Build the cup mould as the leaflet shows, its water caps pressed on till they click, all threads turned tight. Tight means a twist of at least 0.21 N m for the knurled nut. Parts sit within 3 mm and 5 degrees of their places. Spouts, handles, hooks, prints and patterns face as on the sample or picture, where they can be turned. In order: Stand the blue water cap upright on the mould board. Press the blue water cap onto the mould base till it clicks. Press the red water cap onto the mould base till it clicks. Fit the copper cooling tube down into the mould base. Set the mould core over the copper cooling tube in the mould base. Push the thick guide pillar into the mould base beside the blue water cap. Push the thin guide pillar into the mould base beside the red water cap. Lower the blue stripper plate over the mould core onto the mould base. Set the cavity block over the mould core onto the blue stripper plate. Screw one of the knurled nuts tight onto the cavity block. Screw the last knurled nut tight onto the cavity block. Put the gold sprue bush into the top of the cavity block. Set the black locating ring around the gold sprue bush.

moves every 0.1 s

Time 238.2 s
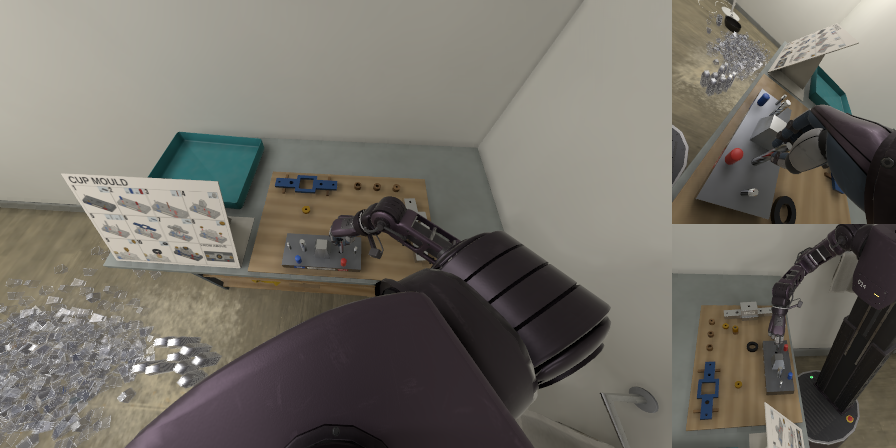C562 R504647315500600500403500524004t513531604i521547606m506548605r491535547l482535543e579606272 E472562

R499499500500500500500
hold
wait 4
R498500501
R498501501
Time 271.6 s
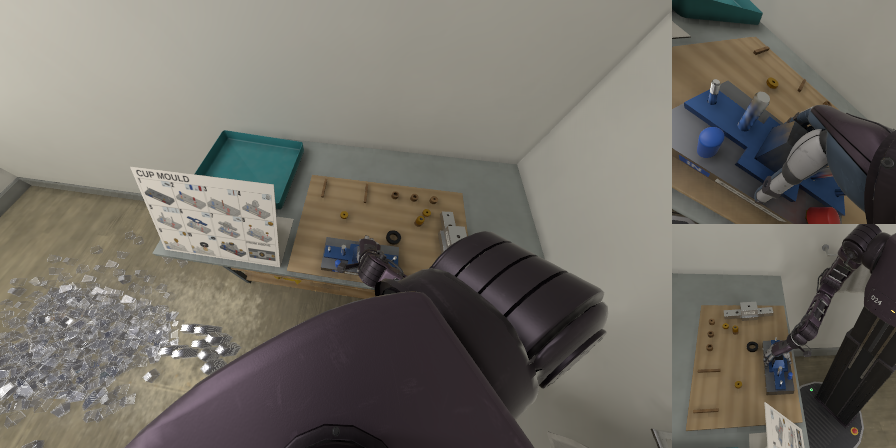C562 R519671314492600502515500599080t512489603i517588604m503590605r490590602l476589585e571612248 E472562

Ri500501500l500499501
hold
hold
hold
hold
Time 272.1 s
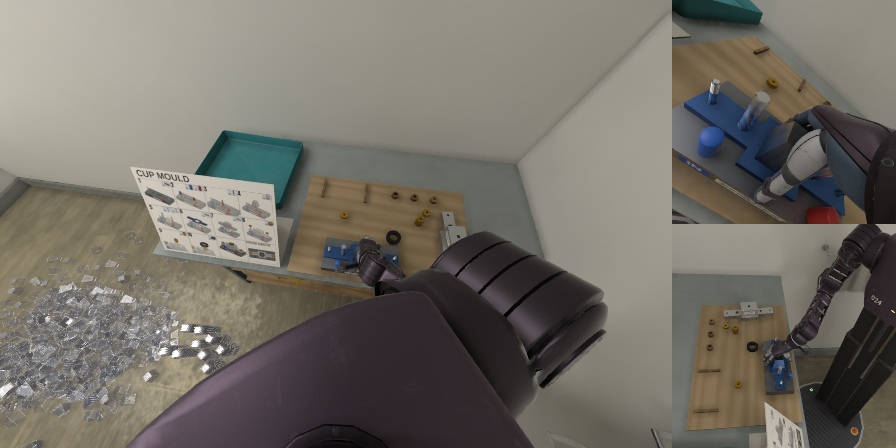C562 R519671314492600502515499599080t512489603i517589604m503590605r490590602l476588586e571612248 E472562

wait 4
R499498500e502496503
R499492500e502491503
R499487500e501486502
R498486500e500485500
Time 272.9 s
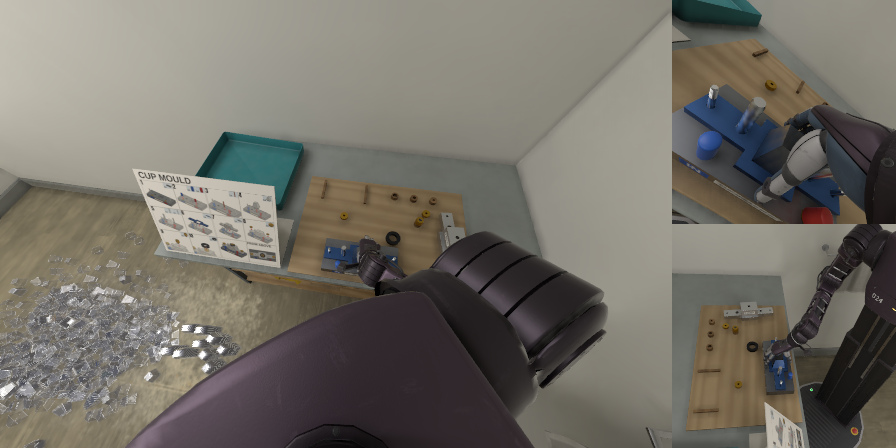C562 R519671314492600502515499599080t512489603i517589604m503590605r490590602l476588586e571611248 E472562

R499491500
R499497500
hold
hold
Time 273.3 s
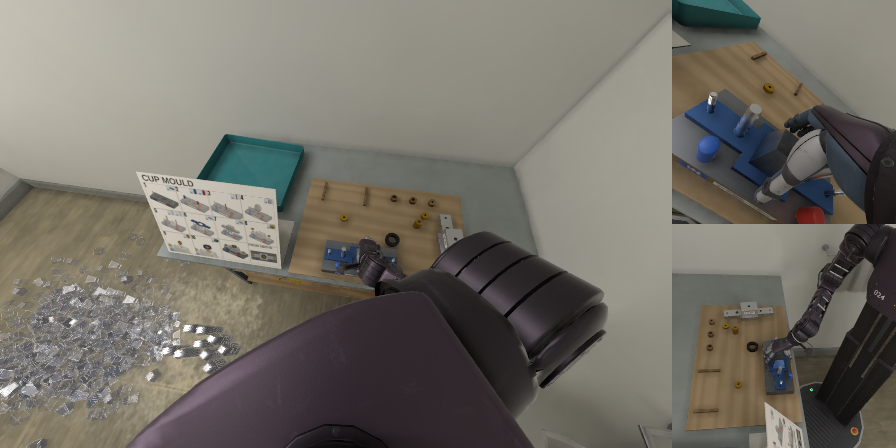C562 R519672314492600502515500599080t512489603i517589604m503590605r490590602l476588586e571612248 E472562

hold
R499493500502501500500t500506501i500495501m500495500r500495500l500497502
R501486500504504501500
R506479500506507503500r500495500l500497502
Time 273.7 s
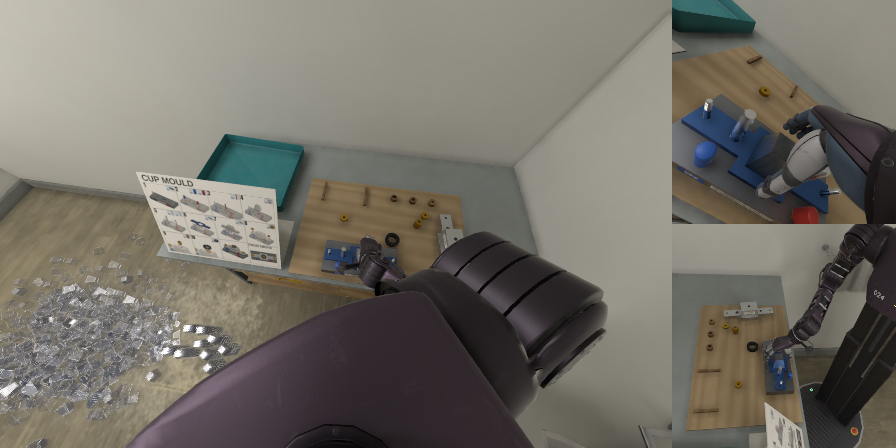C562 R520668314491599505519496598078t512494604i517584605m503586605r490586602l476585587e571612247 E472562

R512474501507510504500t500505501i500498500m499500500
R521473502508513504500t500500501i500499500m500498500
R530475504508516504500
R536481505508518504500i500501500e509488481
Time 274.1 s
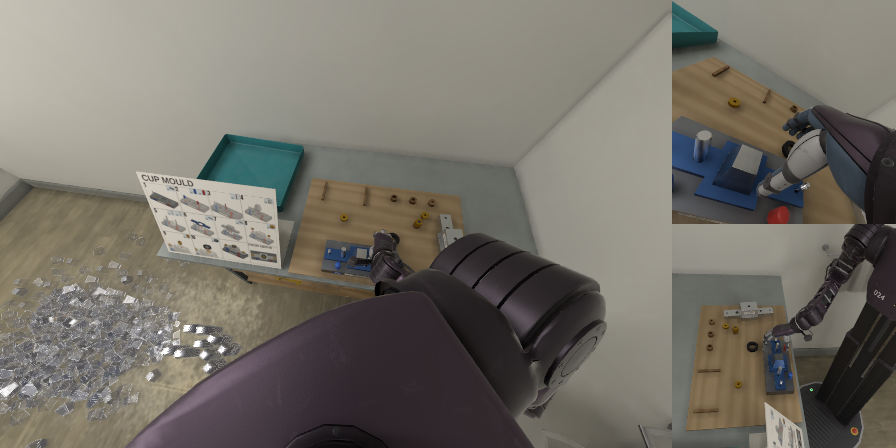C562 R528659315487598516534489593076t512495605i517583605m503584605r490585602l476584588e573608239 E472562

R538486506506519504500
R538491507505520504500
R538494507504520504500
R537497507503520504500
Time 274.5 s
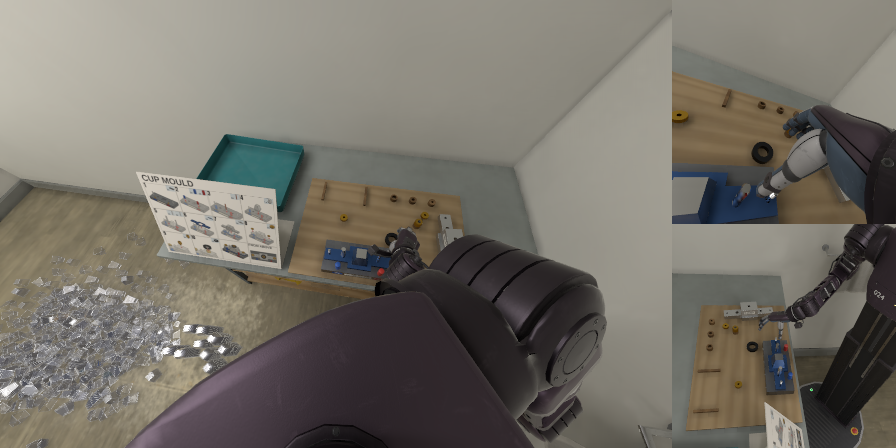C562 R545654318487595528561486578076t512495605i517584605m503584605r490585602l476584588e575605233 E472562

R537498507502520504500e500498495
R537500507501520505500e500500499
R536501507501520505500e499501501
R536503507501520505500
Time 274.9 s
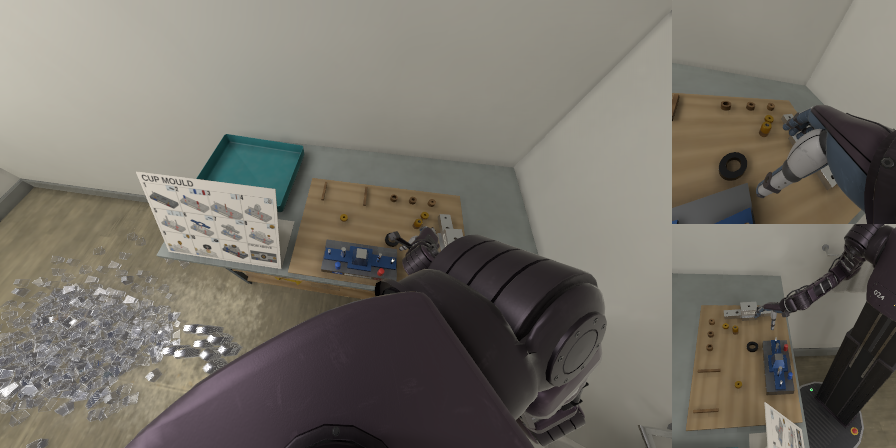C562 R560655321488594533581490558076t512495605i517584605m503584605r490585602l476584588e574605232 E472562

R536503507500520504500
R535504506500520505500
R535505507500520505500e499505510
R537506507500520504500
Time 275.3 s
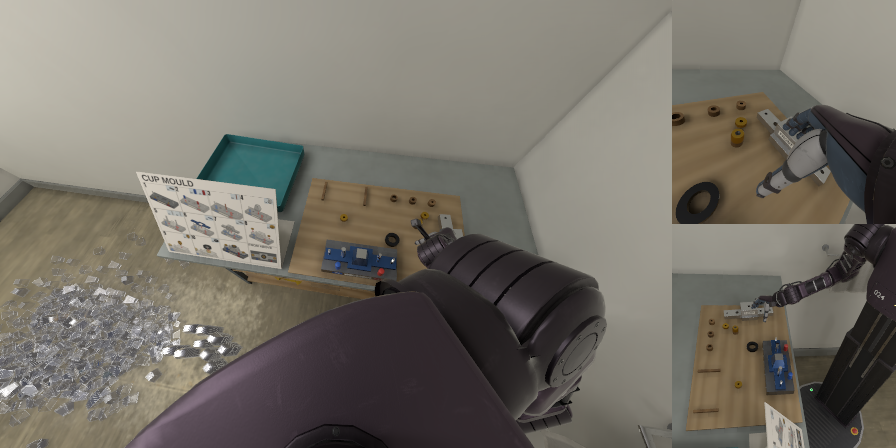C562 R575657324491593535594496534076t512495605i517584605m503584605r490585602l476584588e573607234 E472562

R539507508500520504500
R541509508501520503500
R541510508502519502500e498506516
R539511507503517501500e499505516
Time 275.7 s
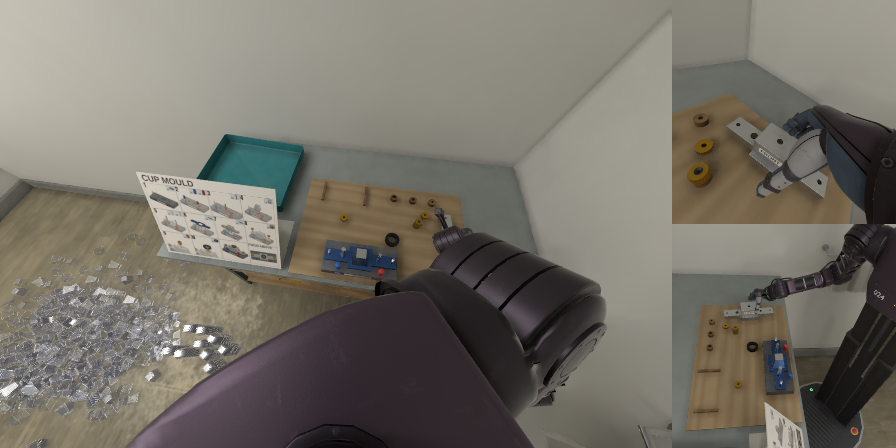C562 R592660327497592539600500508076t512495605i517584605m503584605r490585602l476584588e572609240 E472562

R534512506503514500500e499504515
R525512505503511499500e498504513
R516510503502507499500e498504510
R508506502
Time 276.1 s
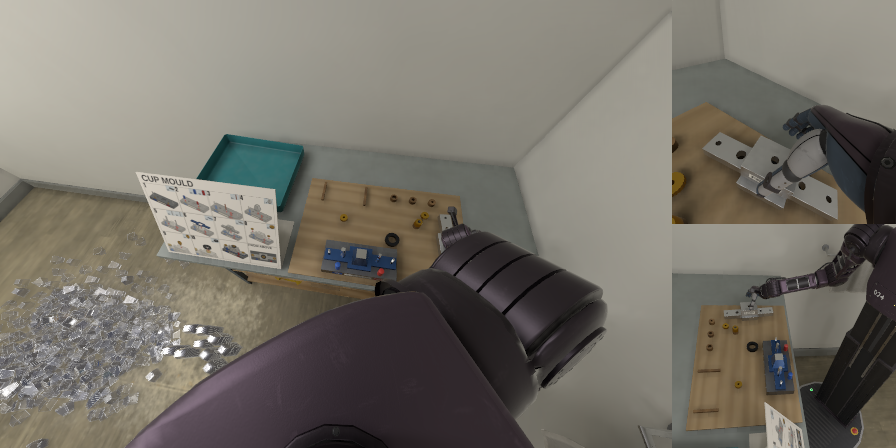C562 R601664329502591542600500495076t512495605i517584605m503584605r490585602l476584588e571611245 E472562

hold
hold
R498499500
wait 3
R498505500500501500500t500503500i500495500m500495500r500495500l500496502
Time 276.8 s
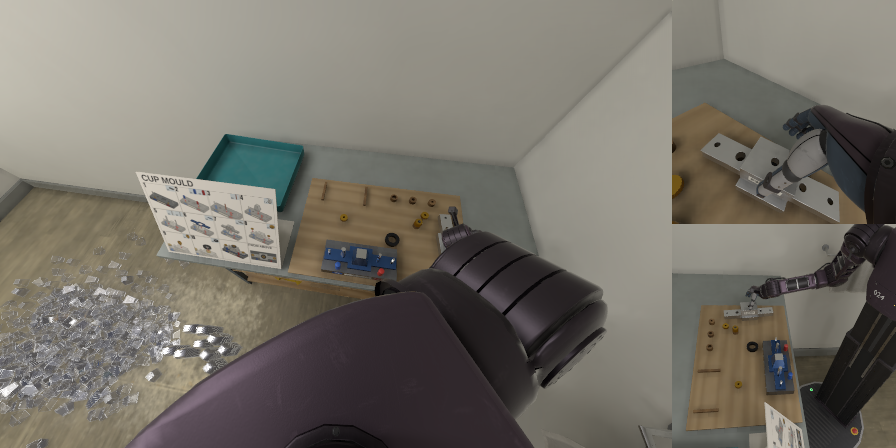C562 R602665329502591542600500495076t512495605i517584605m503584605r490585602l476584588e571611245 E472562

R497511500
R497517500t500503500m500495500r500495500
R498519500t500503500i500498500l501498501
R498518500t500503500i500498500
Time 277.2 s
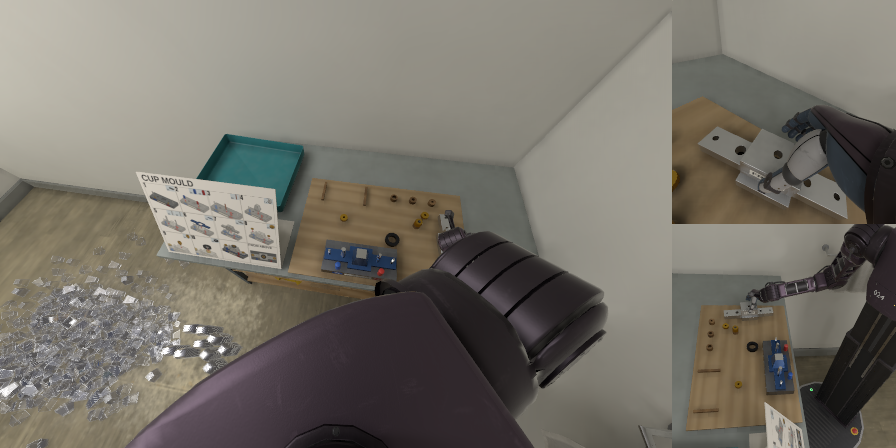C562 R601670329503591542600500494068t513498605i517579605m503579605r490579602l476581590e569613247 E472562

R498514500t501517501i500490501m500495500
R499508500t500503500i500497500m500498500
R499503500t501515500i500492500m500495500
Rt499493499i500505500m500503500
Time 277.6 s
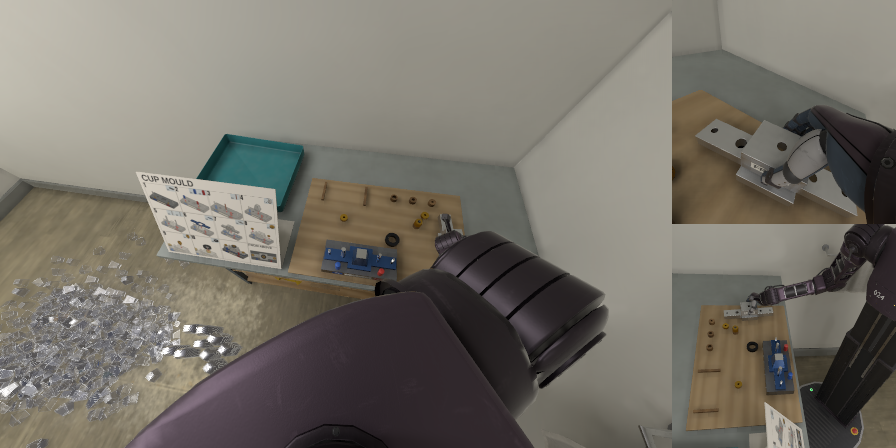C562 R601675329503591542600500494055t513506606i517573606m503575605r490579602l477580590e568614248 E472562

Rt499492499i500505500
Rt499490498i500506499
Rt500495499i500503499m500495500r500495500l500496502
Rm500495500
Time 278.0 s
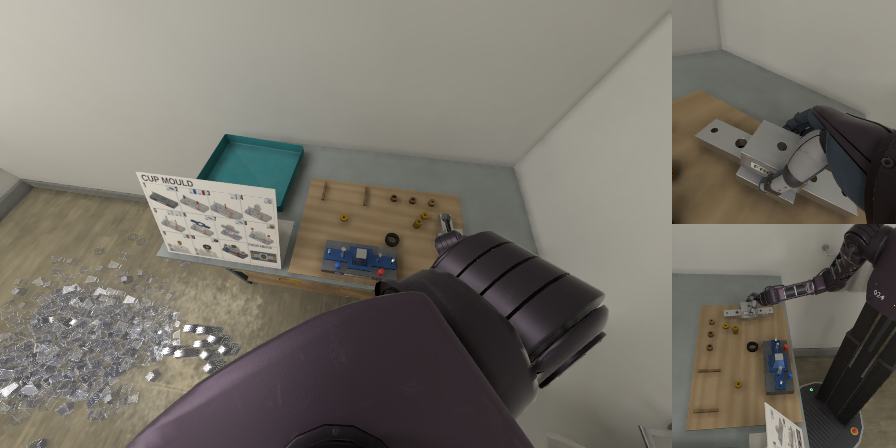C562 R601675329503591542600500494066t512499604i517578605m503578605r490579602l477580590e567614248 E472562

Rm500495500r500495500
Rm500495500r500495500l500494501
Rm500495500r500495500
Rt500512501i500493501m500497500r500497500l500497500
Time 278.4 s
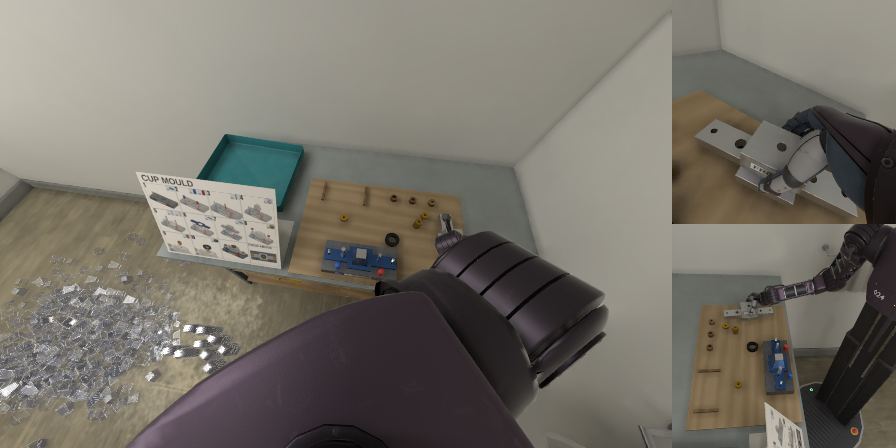C562 R601675329503591542600500494064t513499604i517579605m503572606r490572602l477572592e567614248 E472562

Rt502536496i500481500m500492498r500496500
Rt504555485i500469497m500486497r500493499l500498500
Rt506554478i499471494m500483495r500491499l500496501
Rt506554474i499469492m500478494r500490499l500495501
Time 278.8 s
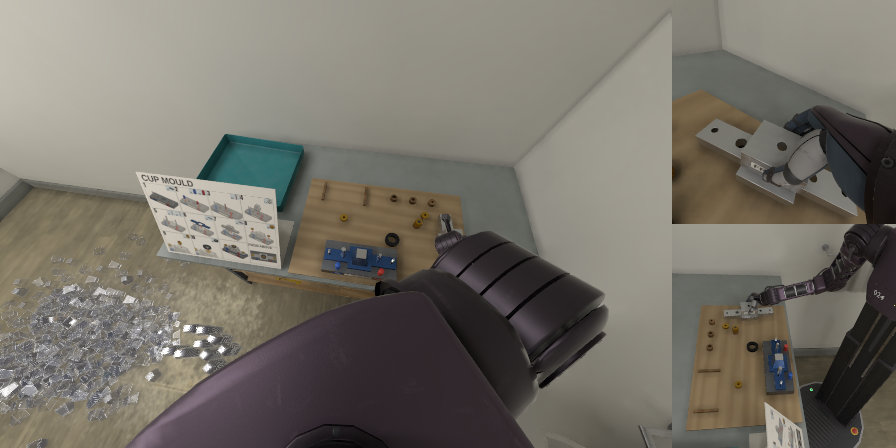C562 R601675329502591542600500494049t513509605i517571606m503571605r489572602l477572592e568614248 E472562

Ri499468491m501477494
hold
Ri500469492r501490499
Rt506555473m500479494l501497500
hold
R498498500
R498492500500500500500
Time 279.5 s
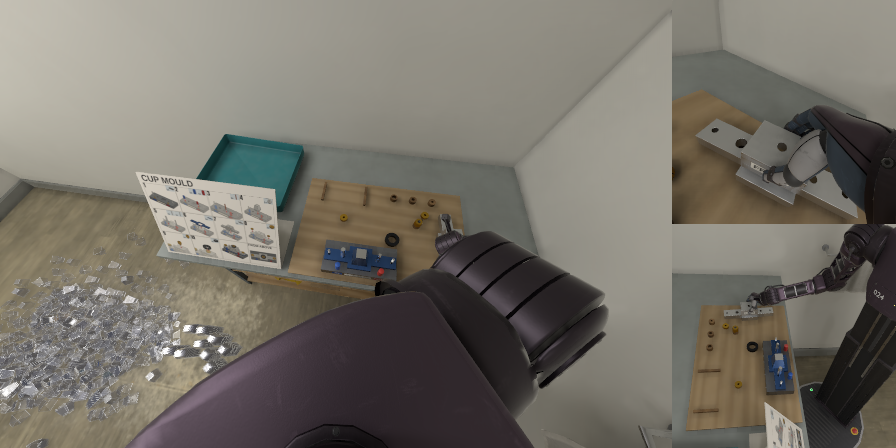C562 R601675329502591542600500495049t513508605i517570605m503570605r489571602l477571592e567614247 E472562

R497484500500498500500l500496501
R493472499500494500500e514489488
R486464497500489500500e518485482
R476460494500485500500e517484478
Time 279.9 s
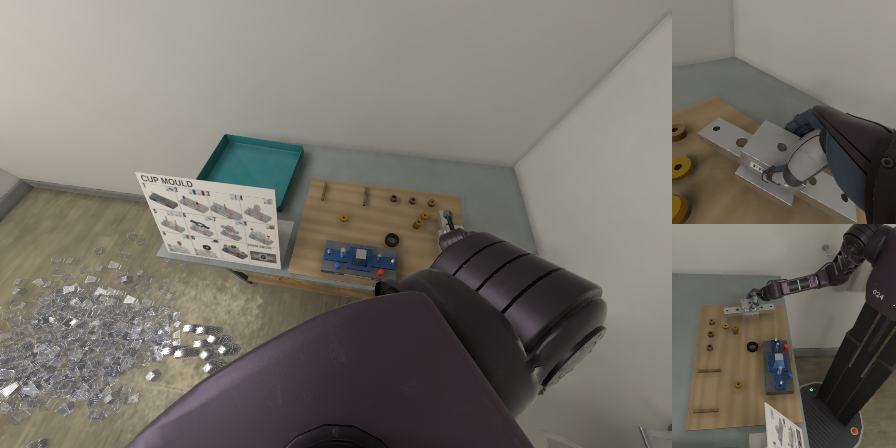C562 R597665328498591541600500505049t514508605i516570605m502570605r489570602l476569592e571610243 E472562

R469462493501482500500r501491499l501499500e515484478
R464468493501480500500e514483480
R462475493500479500500e514483483
R462480493500479500500e513484487
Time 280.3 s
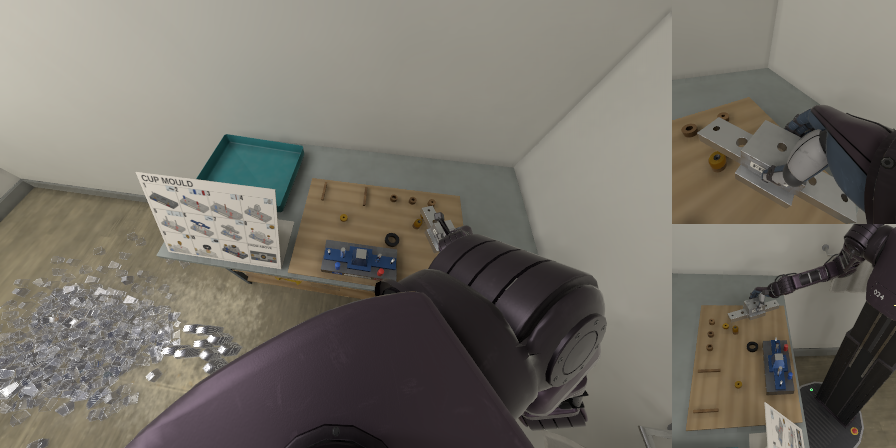C562 R583654325487591539595500531049t514508605i516570605m502570605r489570602l477570592e576604234 E472562

R463484494500480500500e513486490
R464486494501480500500e512486493
R465488494501480500500t504555473l500498500e512486495
R464489494500479500500e513486497
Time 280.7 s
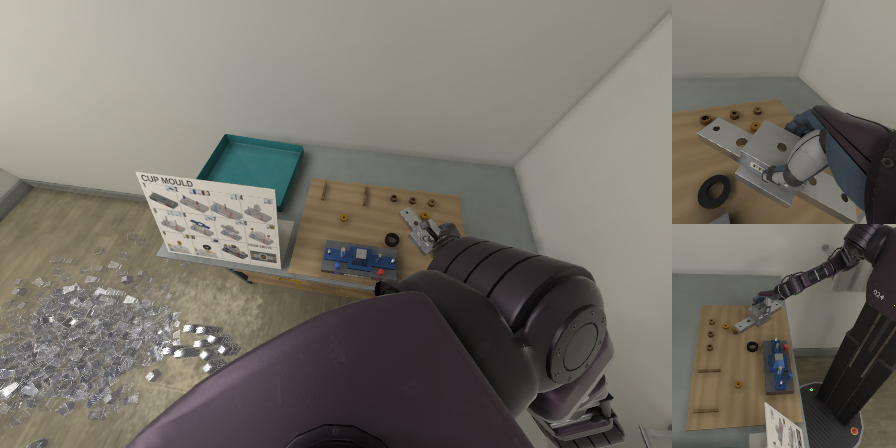C562 R571650323478591536585500553049t514508605i516570605m502570605r489570602l477569592e581599231 E472562

R463490494500479500500e513487501
R463490494500479500500e513488503
R463491494500480500500e513489506
R463492494500480500500e512491508
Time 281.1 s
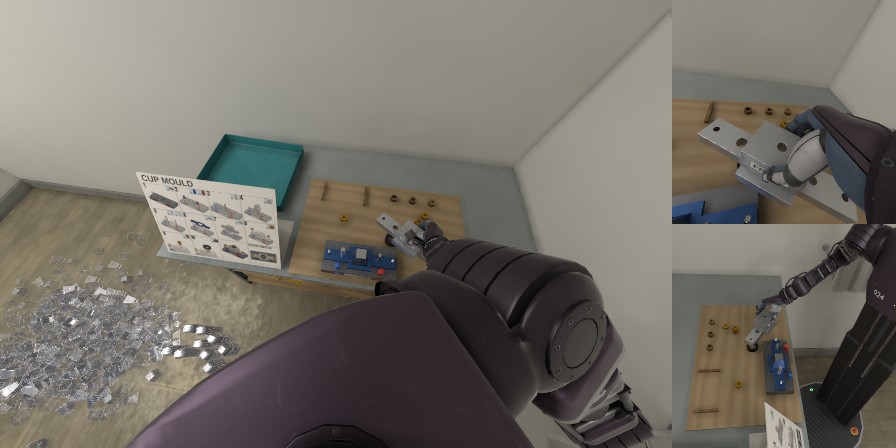C562 R555647320468591527564500577049t513508605i516570605m502570605r489570602l477569592e585595231 E472562

R462493493500480500500e512492511
R460494493500480501500t503555474m502479495l500497500e511494514
R459495493500480501500e509497517
R457495493500480500500e506501519
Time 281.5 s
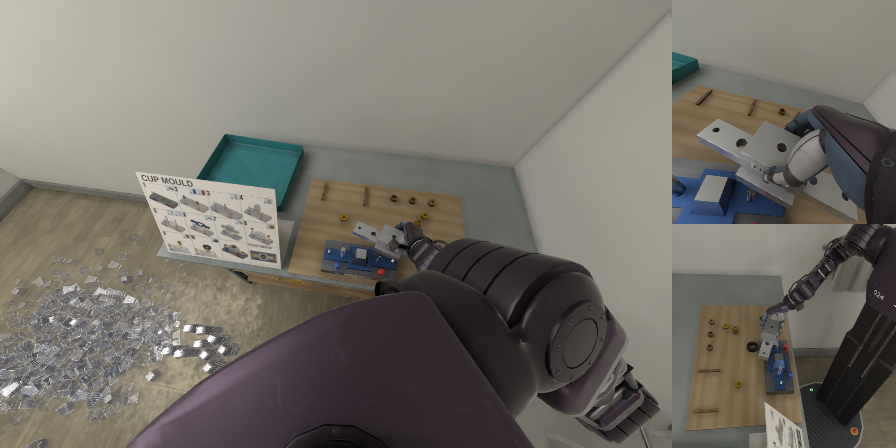C562 R539646318462591517541500591049t512508605i516570605m503570606r489570602l477569592e588594236 E472562

R455496493500480500500e503504521
R457499493500482500500e499507521
R461501494500485500500e496509519
R471504495500490500500e495509514
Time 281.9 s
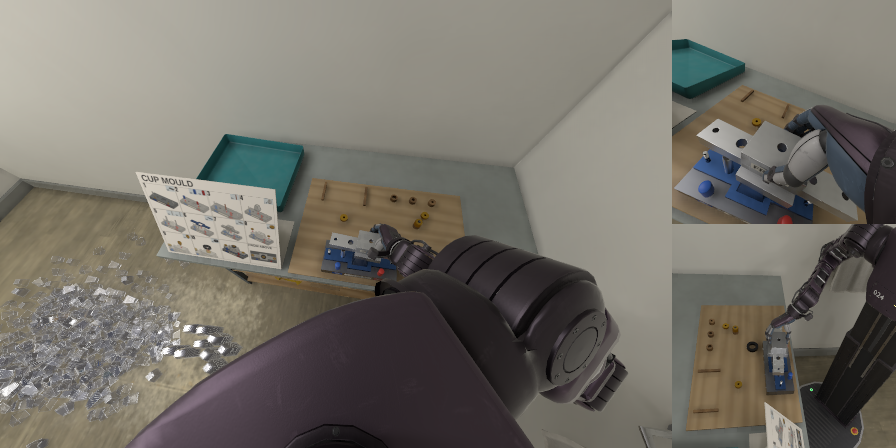C562 R523647315459591508519500598049t512508605i516570605m503570606r489570602l477570592e588597243 E472562

R481504497500494501500
R491503498500497501500
hold
hold
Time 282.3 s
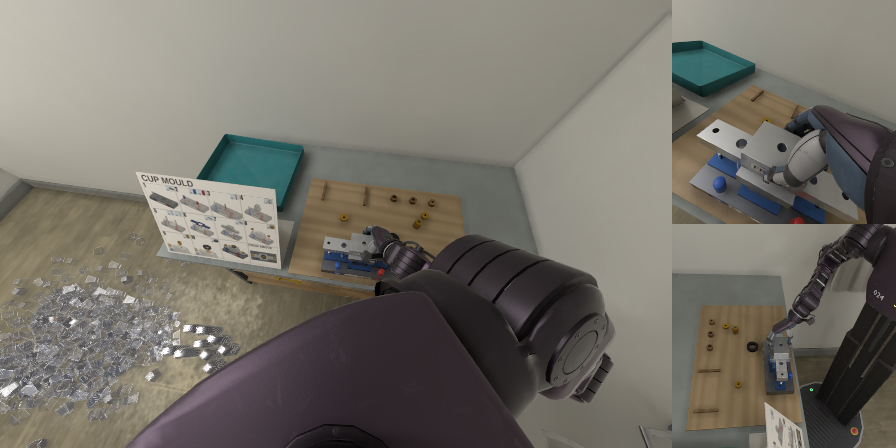C562 R520648314458591507515500599049t512508605i516570605m503570606r489570602l477570592e586599245 E472562

hold
R499497500
hold
hold
R499498499500499499500i501470492r500491499l499496500
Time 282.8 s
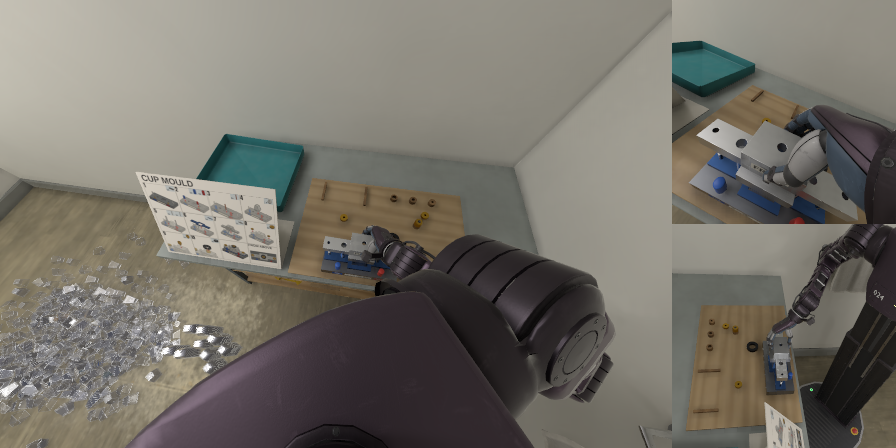C562 R520648314458591507515500599049t512508605i516570605m503570606r489570602l477570592e586599245 E472562

R499498498500498499500
R499500499
R499501499l500495501
R499502500
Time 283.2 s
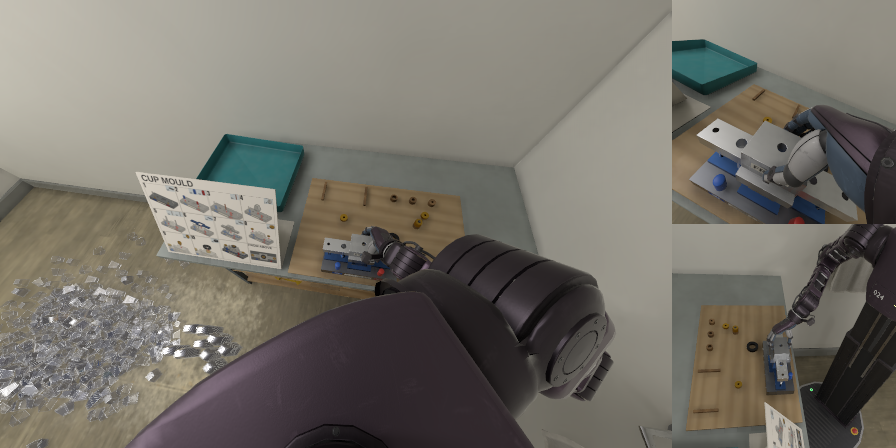C562 R519649314459591506513500599049t512508605i517570605m503570606r489570602l476569592e587599246 E472562

R499502499
R499502500
R499502499
R499502500l500497500
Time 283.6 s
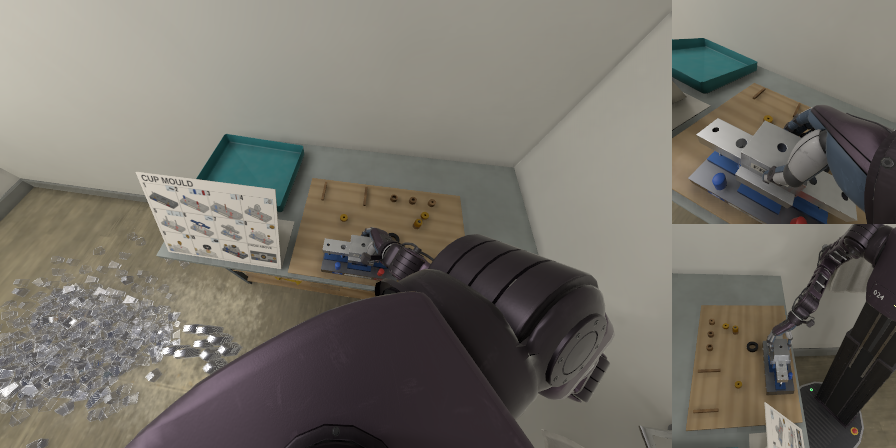C562 R519651314459591506513500599049t512508605i517570605m503570606r489570602l476569592e586600245 E472562

R500502499
hold
hold
Rl500495500
hold
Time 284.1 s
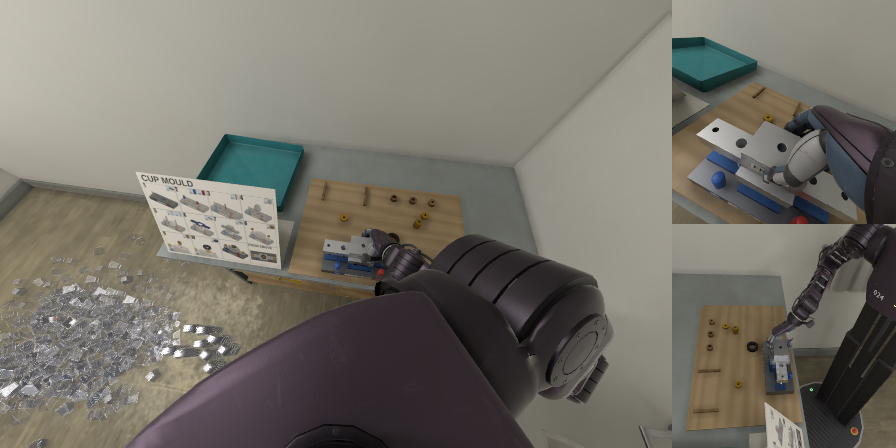C562 R520652314459591506513500599049t512508605i517570605m503570606r489570602l476569591e586600245 E472562

hold
hold
hold
hold
R499497499
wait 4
Rt503555473l500494501
hold
hold
Rl500495500
